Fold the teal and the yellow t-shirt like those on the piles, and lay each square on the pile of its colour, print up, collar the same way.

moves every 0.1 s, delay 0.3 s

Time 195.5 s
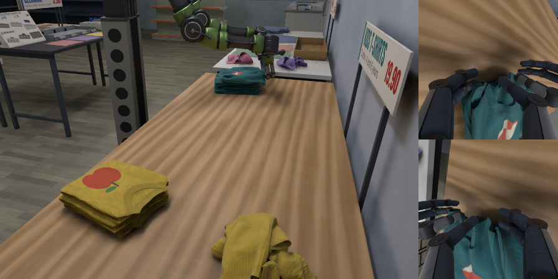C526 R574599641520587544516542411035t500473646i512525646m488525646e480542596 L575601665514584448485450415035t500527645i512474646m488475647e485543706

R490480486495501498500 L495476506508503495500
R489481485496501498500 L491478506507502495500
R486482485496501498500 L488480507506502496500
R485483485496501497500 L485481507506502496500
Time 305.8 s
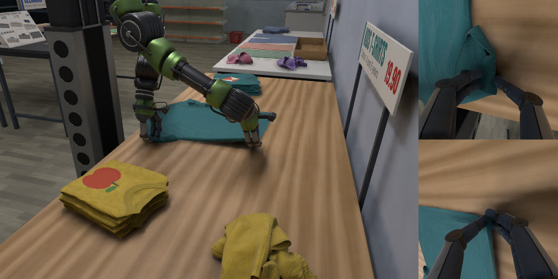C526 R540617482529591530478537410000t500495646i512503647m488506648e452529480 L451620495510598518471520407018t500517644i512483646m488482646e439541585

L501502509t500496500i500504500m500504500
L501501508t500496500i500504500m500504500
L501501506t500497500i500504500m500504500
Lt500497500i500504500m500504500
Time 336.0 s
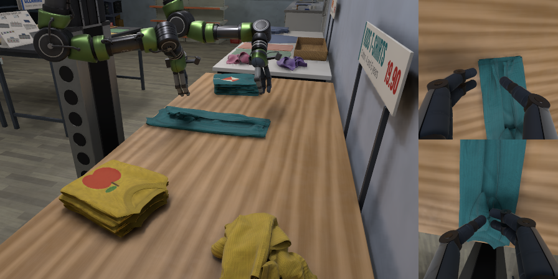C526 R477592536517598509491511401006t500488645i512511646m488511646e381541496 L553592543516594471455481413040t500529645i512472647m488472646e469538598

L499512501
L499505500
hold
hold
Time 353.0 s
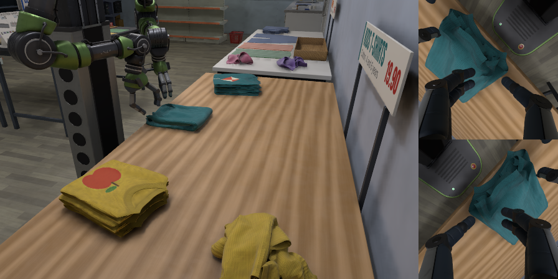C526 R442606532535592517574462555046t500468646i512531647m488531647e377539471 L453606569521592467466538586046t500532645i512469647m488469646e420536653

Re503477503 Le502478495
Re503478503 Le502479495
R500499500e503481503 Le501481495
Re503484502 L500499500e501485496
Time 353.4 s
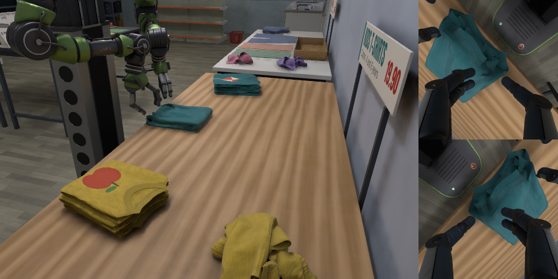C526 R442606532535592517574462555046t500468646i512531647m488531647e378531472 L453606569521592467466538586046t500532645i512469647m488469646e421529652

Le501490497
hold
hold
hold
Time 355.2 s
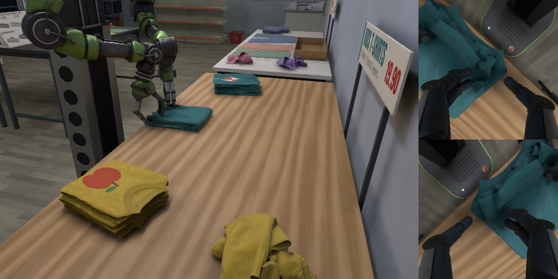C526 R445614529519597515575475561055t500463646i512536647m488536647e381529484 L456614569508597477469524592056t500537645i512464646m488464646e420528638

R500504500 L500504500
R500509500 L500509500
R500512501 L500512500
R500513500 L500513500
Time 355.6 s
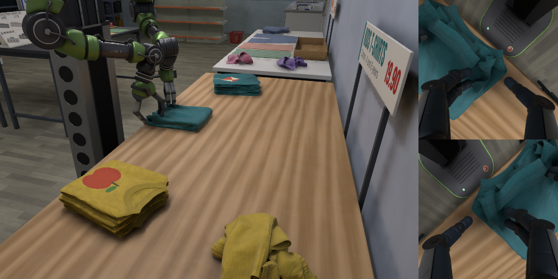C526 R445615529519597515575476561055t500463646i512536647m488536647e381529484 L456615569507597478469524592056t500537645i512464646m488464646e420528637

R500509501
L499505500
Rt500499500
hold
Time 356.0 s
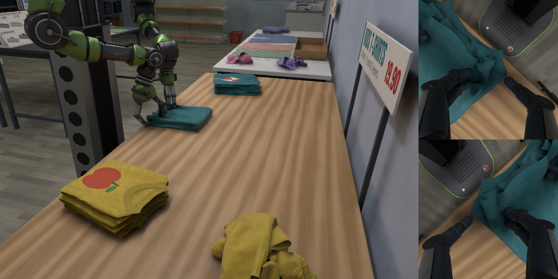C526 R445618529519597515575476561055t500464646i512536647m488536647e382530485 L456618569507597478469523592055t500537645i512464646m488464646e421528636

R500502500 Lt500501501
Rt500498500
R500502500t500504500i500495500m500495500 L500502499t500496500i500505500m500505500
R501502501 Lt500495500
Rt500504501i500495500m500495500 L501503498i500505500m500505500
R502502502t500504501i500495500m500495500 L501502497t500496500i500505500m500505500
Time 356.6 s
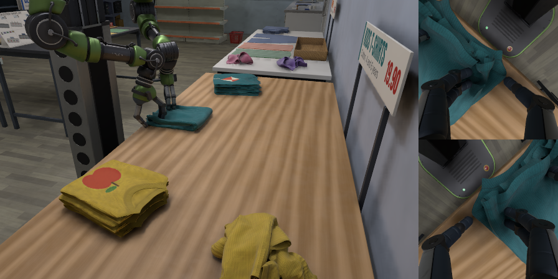C526 R445618529519597514575476561054t500464645i512535647m488535647e383530485 L456618569507597478469523592054t500536645i512465646m488465646e421528636

R502503502t500504501i500495500m500495500 L501502497t500496500i500505500m500505500
R503503502t500505500i500495500m500495500 L501503497t500496501i500505500m500505500
R503503502t500505500i500495500m500495500 L501503497t500496501i500505500m500505500
R503503502t500505500i500494500m500495500 L501503497t500496501i500505500m500505500
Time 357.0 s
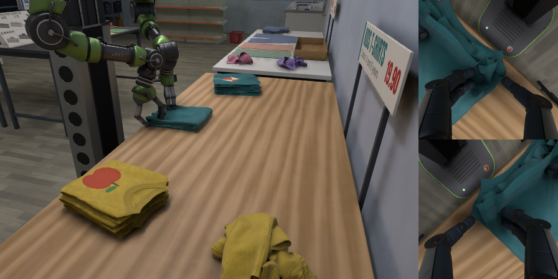C526 R445619529519597514575476561043t500469646i512529647m488529647e383530485 L456619569507597478469523592043t500531645i512471647m488471646e421529636

R503503502t500505500i500494500m500495500 L501503496t500496500i500505500m500505500
Rt500504500i500494500m500495500 L501503496t500495500i500505500m500505500
R503503502t500504501i500494500m500495500 L502503496i500505500m500505500
Rt500504501i500494500m500494500 L501503497t500496501i500505500m500505500
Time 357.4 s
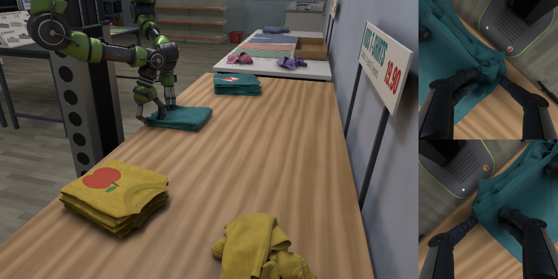C526 R446619530519597515575476561032t500475645i512523647m488523647e384530486 L457619568507597478469523592033t500526645i512476647m488477647e422529635

R502503502t500504501i500494500m500494500 L501503497t500496501i500506500m500505500
R502503502t500505500i500494499m500494499 L501503497t500496501i500506500m500505500
R502502502t500505500i500493499m500494499 Lt500496501i500506500m500506500
R502502501t500505500i500493499m500494499 L501502497t500495500i500507499
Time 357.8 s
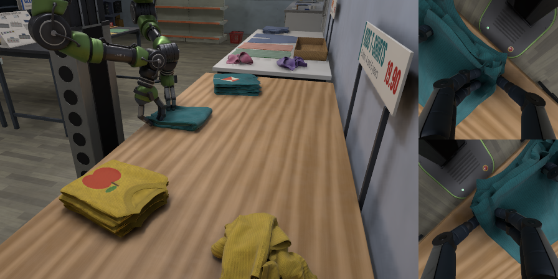C526 R447619530519597515575476561021t500480646i512518647m488519647e384530486 L457619567507597478469523592023t500521645i512480647m488481647e422529634

R502502501t500505500m500494500 L501502497t500495500i500507499m500506499
Rt500505500i500494500 L501502497t500495500i500507499m500507499
R501502501t500506500i500494500m500494500 L501502498t500495500i500506500
R501502501t500506499i500494499m500493499 Lt500494500i500506500m500505500
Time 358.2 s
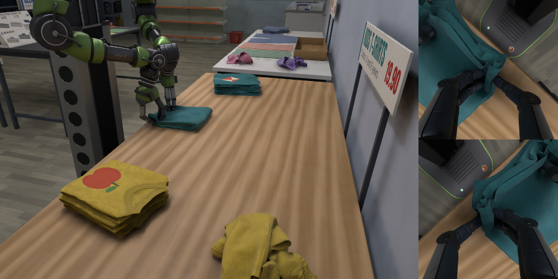C526 R448619531520597515575475561012t500485646i512514647m488515647e385531486 L457619566507597478469524592013t500516646i512485647m488485647e422529634

Rt500505499i500498499m500493499 L500502499t500493499i500507499m500505500
Rt500509496i500493497m500493497 Lt500498499i500503499m500506500
Rt500521489i500483492m500484492 Lm500506500
Rt500531481i500474487m500475487 Lt500485493i500513494m500510495
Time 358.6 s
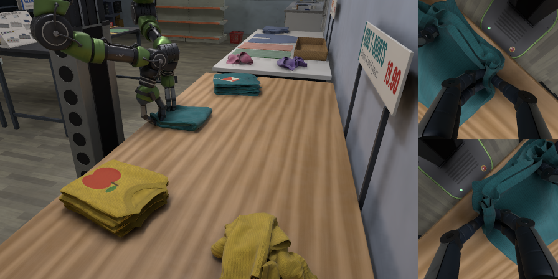C526 R448619532520597515575475561008t500487647i512512647m488512648e386531487 L458619566507597477469524592007t500513647i512488648m488489647e423530633

Rt500533478i500472485m500472485 Lt500472485i500522490m500519490
Rt500532479m500473486 Lt500465478i500528485m500526485
hold
hold
hold
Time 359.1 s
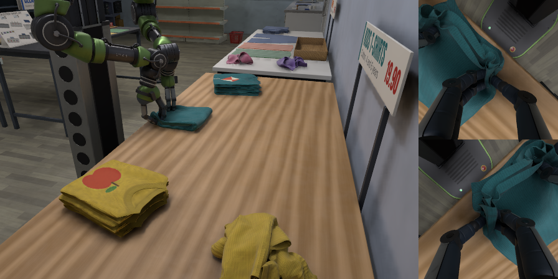C526 R449619532520597515575475561004t500490645i512511646m488511646e386531487 L458619565507597477469524592002t500511645i512491647m488491646e423530633

hold
R499498499501501499500 L500498501498499499500
R499493499502502497500 L500493502496499498500
R500486498504503494500 L500486502493497496500
R501480498506505491500 L501480501490495495500
R502476498508506489500 L502477500488494495500
R503476498509507489500 L504476500487493496500
R504477497509507490500 L506477499487492497500
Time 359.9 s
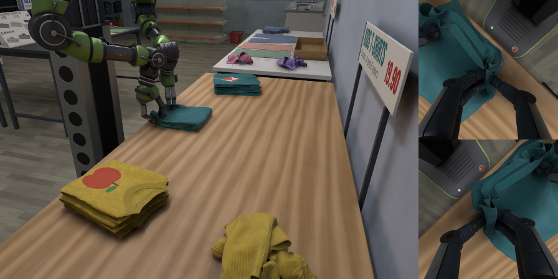C526 R449617532524595518575470559004t500490645i512511646m488511646e382529484 L458617565510596473468529590002t500510645i512491646m488491646e420528638

R506478497510508491500 L507478499486492498500
R507479497510509491500 L508479499486492498500
R507480497510509492500 L508480499487492499500
R506484497509508493500 L507483498489493499500
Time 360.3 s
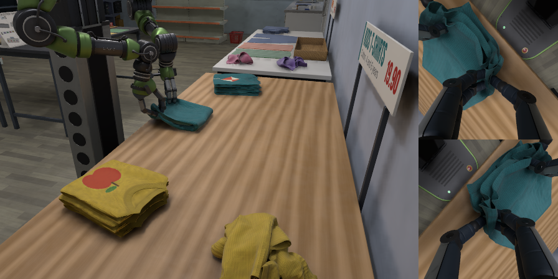C526 R450609531536590524575456550004t500490645i512511646m488511647e373526481 L460609565517590460463543582002t500510645i512491647m488491646e414524644

R505487498508506495500 L505487499491494500500
R504492498
R502496499 L502496500497498500500
hold
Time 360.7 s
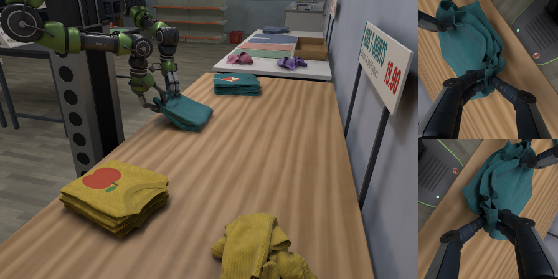C526 R453603530546583530575445537004t500490644i512511647m488511647e367523481 L462603564522584450457555572002t500510645i512491647m488491646e406521645

hold
hold
hold
hold
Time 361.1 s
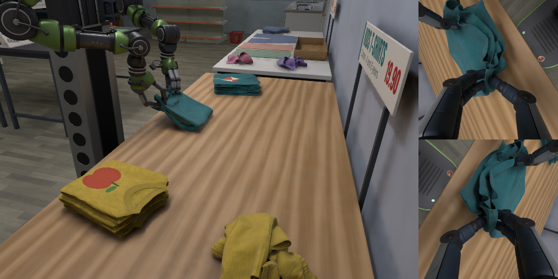C526 R453601530549582532575443534004t500491644i512511647m488511647e365523481 L463601564523582447455557569002t500510645i512491647m488491646e405521645

hold
R504495499502502499500 L504495499498497500500
R508489497504505498500 L508490498496495500500
R515481495506508496500 L515481496493492500500
R519475494508511495500 L520475494491490500500
R523471493509513494500 L524470493489488501500
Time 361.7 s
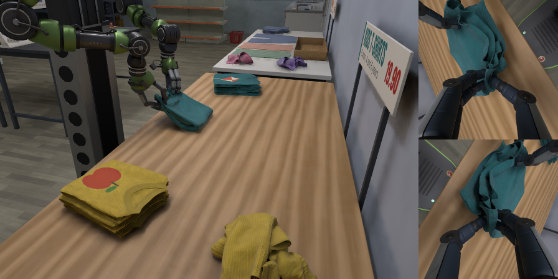C526 R455600530550581532575441531003t500491644i512511647m488511647e365522482 L464600564525581446453558567002t500510645i512491647m488491646e404521644

R524469492510513494500 L525469493488487501500
R525468492510513494500 L526469493488487501500
R526469492510513495500 L527469492489487501500
R526470492510513495500 L528470492489487501500
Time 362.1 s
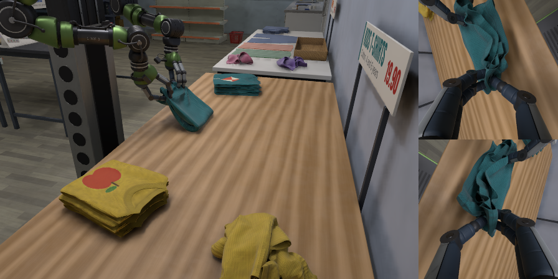C526 R461591528558574532574435516003t500491644i512511647m488511647e361522488 L471591562531575441446565554002t500510645i512491647m488491646e398521639

R527470492510512495500 L528470492489488501500
R528471492510512495500 L528471492489488501500
R529471491510512495500 L528471492489488501500
R529472491511512495500 L529472491489488501500
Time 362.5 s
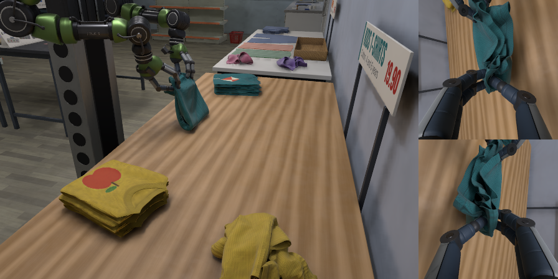C526 R470581525567567532571430498003t500491644i512511647m488511647e361522495 L480581559539567437438570537001t500509645i512491647m488491646e396522632

R529472491511512495500 L529472491489488502500
R528471492510511495500 L528471492489489502500
R526469492509510496500 L526469492490490501500
R523466493507509496500 L523466493491492501500
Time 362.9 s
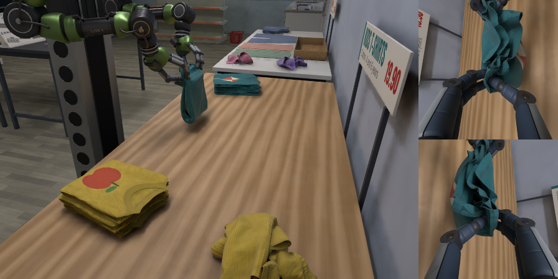C526 R480572522574560530566428480003t500491644i512511647m488511647e364524501 L489572556547560435433572519001t500509644i512491647m488491646e397524626

R520465494506507497500t500530481 L520465494493493500500
R518463495505506497500 L518463495494494500500
R516463495504506497500 L516463495495495500500
R513467496503505498500 L513467496497496500500
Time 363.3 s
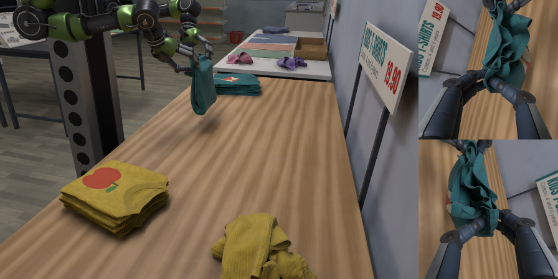C526 R488561520580554527560427467003t500491644i512511647m488511647e368526503 L498561554553554434431572505001t500509644i512491647m488491646e401526622

R509474497 L509474497498497500500
R505484499 L505484499
hold
R500497500
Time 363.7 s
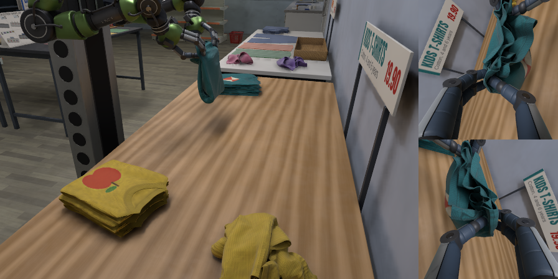C526 R493550519582551524557427461003t500491644i512511647m488511647e373528504 L503550553556552435431572498000t500509644i512491647m488491646e405528620

hold
hold
L499500500
hold
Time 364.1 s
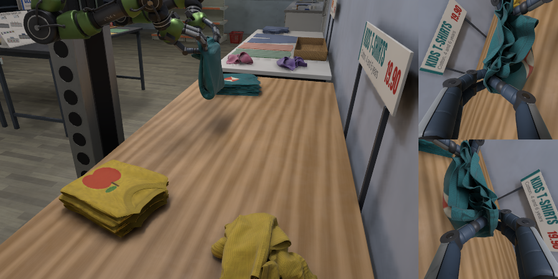C526 R493548518582551524557427461003t500491644i512511647m488511647e374529504 L503548553556551435431573497000t500509644i512491647m488491646e406529619

hold
hold
hold
hold
hold
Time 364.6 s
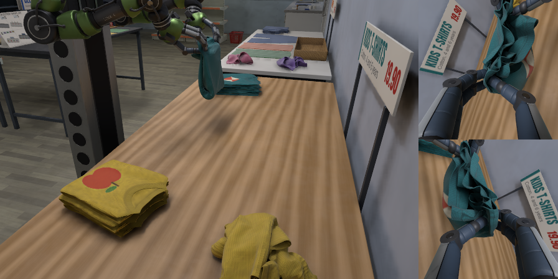C526 R493548518582551524557427461003t500491644i512511647m488511647e374529504 L503548552556551435431573497000t500509644i512491647m488491646e406529619

hold
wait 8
B500504501
B501512504
B501522508
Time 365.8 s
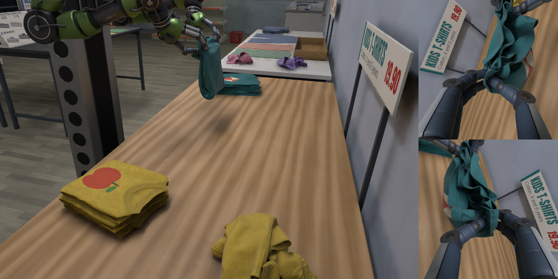C526 R493548518582551524557427461003t500491644i512511647m488511647e374529504 L503548552556551435431573497000t500509644i512491647m488491646e406529619

B502532511
B502542514
B503550517
B502557520
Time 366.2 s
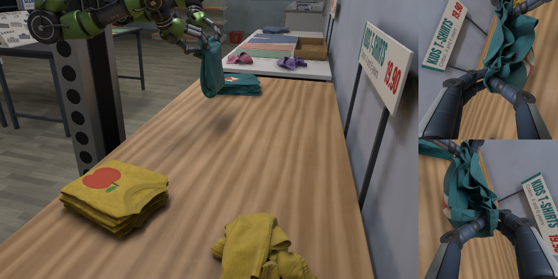C526 R496548526582551526557427462003t500491644i512511647m488511647e378529510 L506548561558551437431573496000t500509644i512491647m488491646e407529627

B503562521
B503565522
B503567523
B502567524
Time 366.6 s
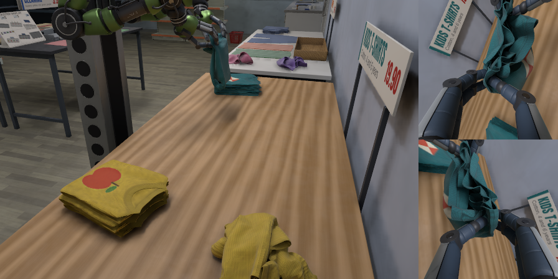C526 R506548555580551530559427465003t500491644i512511647m488511647e388529531 L513548589561551440432572492000t500508644i512491647m488491646e411529649

B503567523
B503564522
B503560521
B502553519
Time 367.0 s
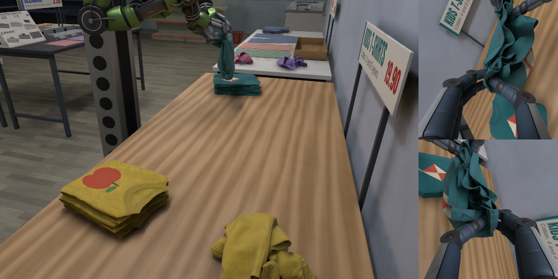C526 R514548588578551536562427469003t500491644i512511647m488511647e398529557 L519548624565551444432572488000t500508644i512491647m488491646e413529676

B502546516
B502537513
Lm500525486 B502528510
B501518506
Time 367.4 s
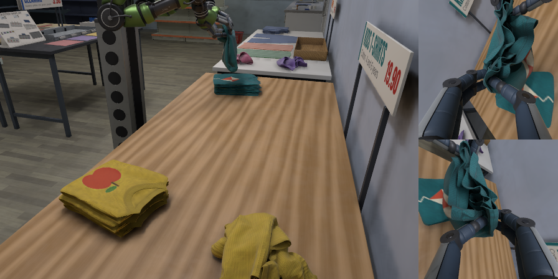C526 R519548617576551540563427473003t500491644i512511647m488511647e405529579 L522548653568551447433572484000t500508644i512491647m488491646e414529698

B500509503
hold
hold
hold
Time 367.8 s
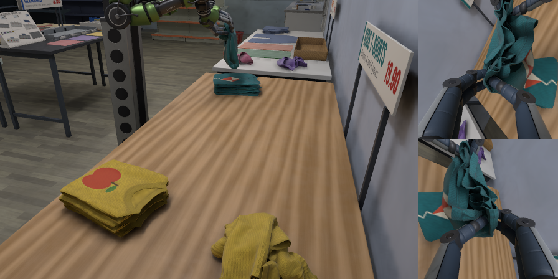C526 R521548628575551541564427474003t500491644i512511647m488511647e407529587 L523548663569551449433572482000t500508644i512491647m488491646e414529707

hold
hold
hold
hold
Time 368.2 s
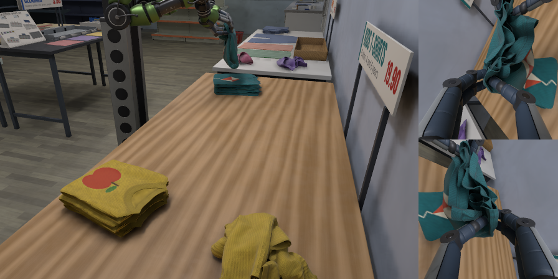C526 R520548626575551541564427474003t500491644i512511647m488511647e407529587 L523548662569551449433573483000t500508644i512491647m488491646e414529706

hold
hold
R495501500502498501500 L493501500502497499500
R489503501504496502500 L487503501504495498500
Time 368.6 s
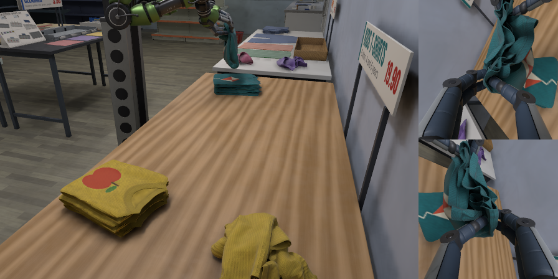C526 R521548627575551541564427474003t500491644i512511647m488511647e407529587 L523548663569551449433572482000t500508644i512491647m488491646e414529707

R481506503 L477506504
R474509504501498501500 L470508505502497499500
R470511505499499500500 L465511506501498500500
R469514505497499500500 L465513505500498500500
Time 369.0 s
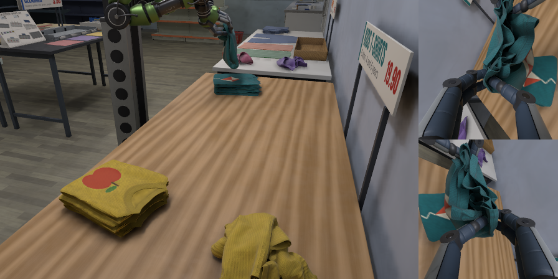C526 R518549627573551545566429474003t500491644i512511647m488511647e405528587 L520549663572552453435574482000t500508644i512491647m488491646e409527709

R470517504497500499500 L466517505500498501500
R471520504496500500500 L468520505501498501500
R472524502496500500500 L471524503502498502500
R475526502495500502500 L475526502502498503500
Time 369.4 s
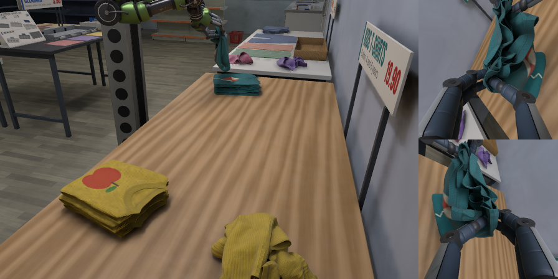C526 R508553629573552545566428476003t500491644i512511647m488511647e396523583 L509553664573552455435574481000t500508644i512491647m488491646e397520714

R483528501497500503500 L483528501501498505500
R494529500499500505500 L494529500499498506500
R509526499502501506500 L509526499497497507500
R522522499505502507500 L523522499494497507500
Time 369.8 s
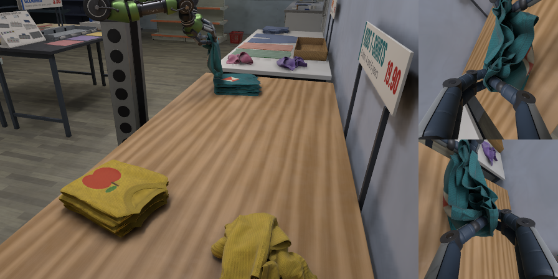C526 R500561630572555542567428480003t500491644i512511647m488511647e390519575 L500561665572555457434572481000t500508644i512491646m488491646e391515721

R532518499508503507500 L531518500492496507500
R536515499509504508500 L535516500491496508500
R536515499510505509500 L535515500491496509500
R534516499510506510500 L534516500490495510500
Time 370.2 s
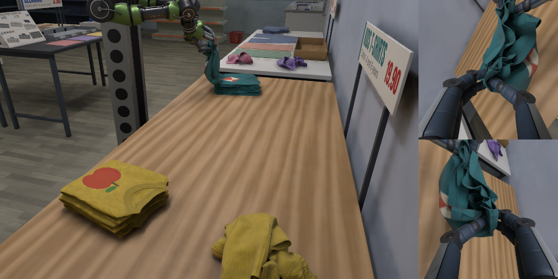C526 R504569629569558543571434476003t500491644i512511647m488511647e395523581 L505569665569558457429566475000t500508644i512491646m488492646e395519714

R532517499510506512500 L532516501490495512500
R530516499510506513500 L530516501490494513500
R528515499510506514500 L529515501490494514500t500470480
R527515499510506514500 L528515500491494515500
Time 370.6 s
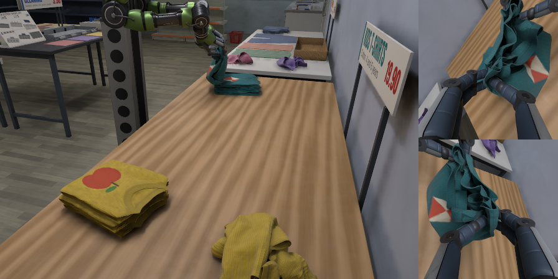C526 R516575629565560546576445464003t500491644i512511647m488511647e407529588 L516575665565560454424555464000t500508644i512491646m488492646e407526705

R526516499509507515500 L527516500491494515500
R526516499508507515500 L525516500492493515500
R525517500507507515500 L524517500493493515500
R524517500507507515500 L524517500494493516500
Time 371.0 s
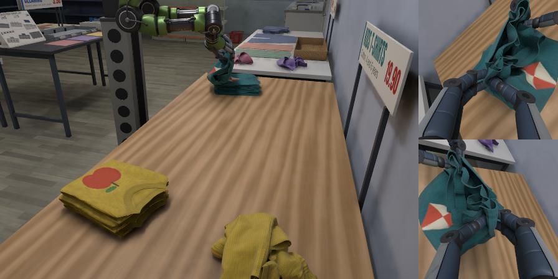C526 R525580629559565549580462454003t500491644i512511647m488511647e420532591 L525580665558565451420538454000t500508644i512492646m488492646e421531702

R523517500506507516500 L523517500495493516500
R523517500505508516500 L523517500496492516500
R523517500504508516500 L522517500496492516500
R520516500503508515500 L521517500497493515500
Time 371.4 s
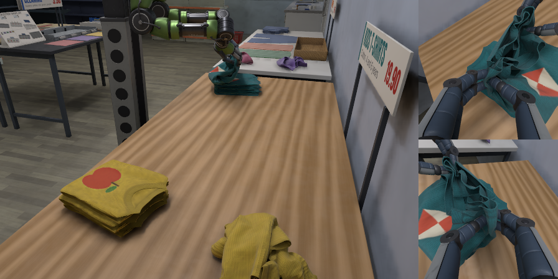C526 R533586629550570550581481445003t500491644i512511647m488511647e434534592 L533586665550571450419519445000t500508644i512492646m488492646e434533702

R514511500502505511500 L514512500498495511500
R507506500 L507506500
hold
hold
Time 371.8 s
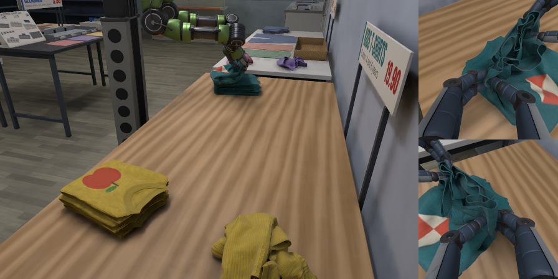C526 R540592629542576549578496438003t500491644i512511647m488511647e445534592 L540592665542577451421503438000t500508644i512492646m488493646e445534702

R498499499500501500500
hold
hold
hold
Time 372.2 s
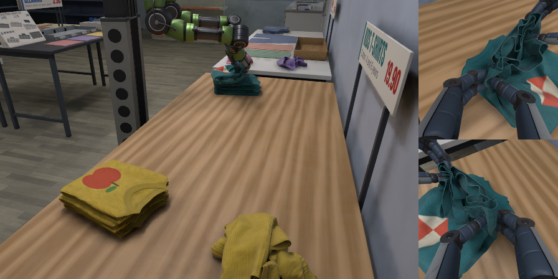C526 R541592629541577549578498438003t500491644i512511647m488511647e447534592 L540592665541577451422502438000t500508644i512492646m488493646e446534702

hold
hold
R500500500501500502500 L501500500499499501500
R503502500502501503500 L503502500498499503500
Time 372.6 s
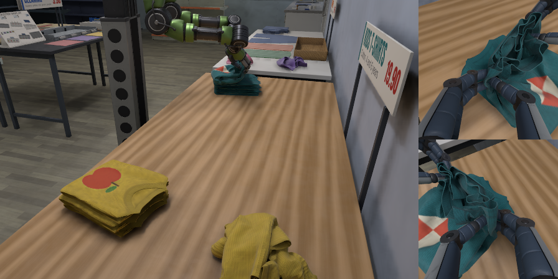C526 R541592629541577548578498437003t500491644i512511647m488511647e446534592 L541592665541577451422502438000t500508644i512492646m488493646e446534702

R506505500503502507500 L506505501497498507500
R509507499505502510500 L509507501496498510500
R510508499506503513500 L510508501494497513500
R511508498506503513500 L510508501494497514500
R510507499506503513500 L510508501494497514500
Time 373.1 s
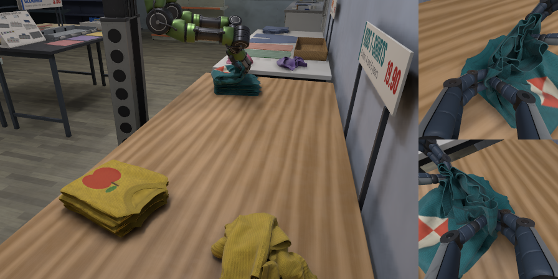C526 R542594629538578550577503437003t500491644i512510647m488511647e451533591 L542593665538578450423497437000t500508644i512492646m488493646e451534702

R509508499507502513500 L509508501494498514500
R509508498507502514500 L509508502494498513500
R509508498507502514500 L510508502493498513500
R510508497507502514500 L510508502493498513500
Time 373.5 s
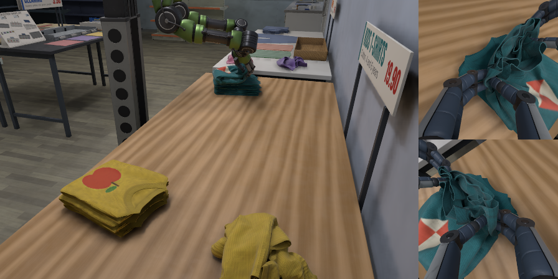C526 R545596629528579554574518435003t500491644i512510647m488511647e461531591 L545597665528579446426481435000t500508644i512492646m488493646e461533703

R510508498507502513500 L510508502493499513500
R508507498506501511500 L508507502494499511500
R506505499505501508500 L506505502496499509500
R503502499503500505500 L503502501
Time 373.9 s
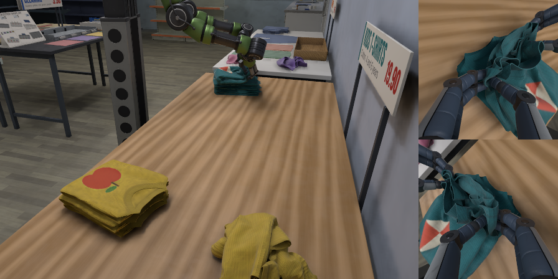C526 R548599629517578560568535436003t500491644i512510647m488511647e473527589 L548599666517578440432465436000t500508644i512492646m488493646e472530704

L501500500499500503500
L499499500
hold
hold
